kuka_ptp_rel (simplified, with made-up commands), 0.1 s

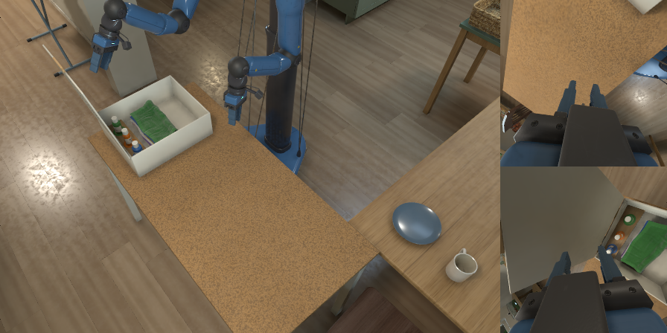R joints -12 38 95 -7 -98 69, 707 -106 466, 57 0 -82, -71 -50 -49, 54. L joints 8 -12 132 -5 -105 -75, 384 275 272, 23 12 -97, -87 -41 -26, 30. Torso joints 840. Base. Camera 990 1158 1408, -36 -47 -81, -78 63 -2

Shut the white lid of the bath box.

R: PTP_REL {A1 0.19, A2 2.43, A3 -0.65, A4 0.17, A5 -1.86, A6 3.55}
